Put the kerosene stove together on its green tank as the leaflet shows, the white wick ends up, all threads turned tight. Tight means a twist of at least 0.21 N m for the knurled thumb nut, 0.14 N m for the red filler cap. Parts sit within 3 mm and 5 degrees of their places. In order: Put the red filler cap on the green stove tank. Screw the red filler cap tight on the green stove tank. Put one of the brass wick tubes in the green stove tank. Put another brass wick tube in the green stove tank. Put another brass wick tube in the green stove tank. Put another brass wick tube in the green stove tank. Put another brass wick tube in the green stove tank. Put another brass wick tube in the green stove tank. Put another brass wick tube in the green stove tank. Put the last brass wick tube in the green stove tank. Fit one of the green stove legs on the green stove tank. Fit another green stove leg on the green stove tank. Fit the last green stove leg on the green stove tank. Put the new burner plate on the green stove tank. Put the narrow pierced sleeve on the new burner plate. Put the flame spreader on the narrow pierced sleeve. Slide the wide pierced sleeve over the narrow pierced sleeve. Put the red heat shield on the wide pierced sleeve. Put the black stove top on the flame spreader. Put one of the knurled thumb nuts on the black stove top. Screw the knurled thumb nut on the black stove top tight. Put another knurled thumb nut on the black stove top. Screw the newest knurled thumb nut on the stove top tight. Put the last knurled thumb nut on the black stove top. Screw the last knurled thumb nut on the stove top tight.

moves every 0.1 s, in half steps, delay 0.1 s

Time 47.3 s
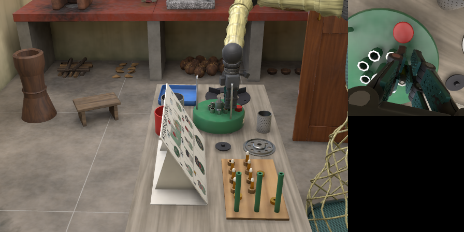C527 R559705673500600500510500401011e589614785

hold
R500500500500500498510
R500500500500500498505
hold
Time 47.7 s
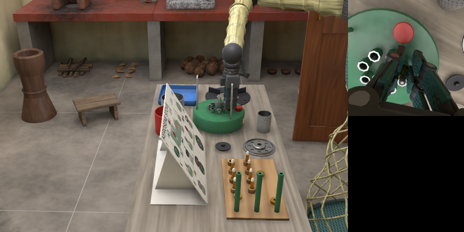C527 R558705673500600500510500401020e590614785

hold
R502490500
R502474500
R500446498e505486505
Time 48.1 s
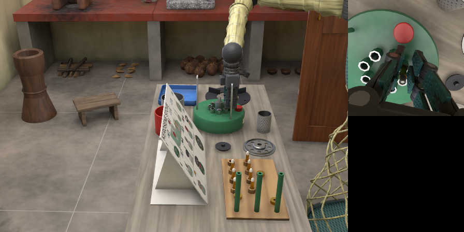C527 R559704673500600500510500401016e590614785

R499416496
R499400496
R501392494
R502390486e500456498
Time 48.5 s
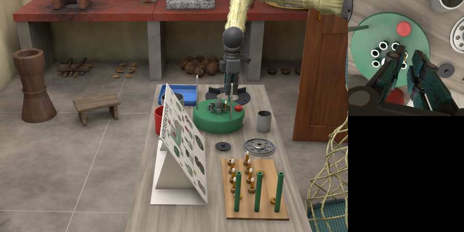C527 R559685673500600500510500401016e591607787

R503390477e495460493
R505400467
R507414451502502500500
R509446432
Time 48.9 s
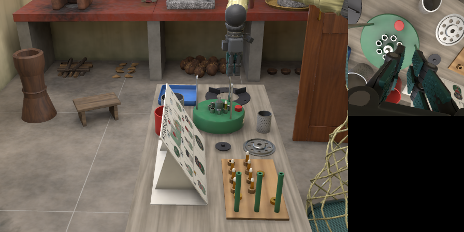C527 R560663668499600500510500401016e590597785

R512488415500502498500
R513526409500504498500e449508422
R513548409500504500500e448524418
R513558409500502500534e452526416
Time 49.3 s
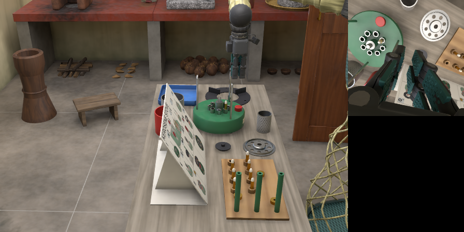C527 R562662650500600500508500400016e581594770

R515562407498502500500e455528413
R515564409498504502500e460534415
R513562409
R513566409500502500500
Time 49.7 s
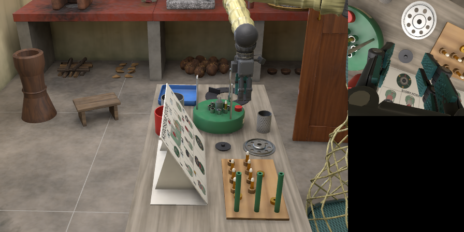C527 R565675630500600500505500400050e571600751

R515566409500504500500
R514564411e477540410
R514566413498502502500
R513566417498502502500
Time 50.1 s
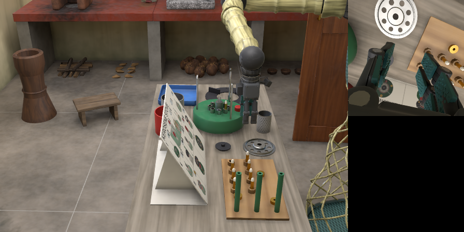C527 R569690610501600501503501400050e564607730

R511562424
R511560438498502500500e496542440
R506546459e499536464
R503532479e501524478
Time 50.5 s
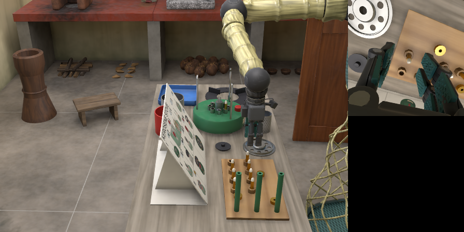C527 R571703595501600501502501400050e562616712

R501520490e501512492
R499512496e500506500
Re500504502
hold
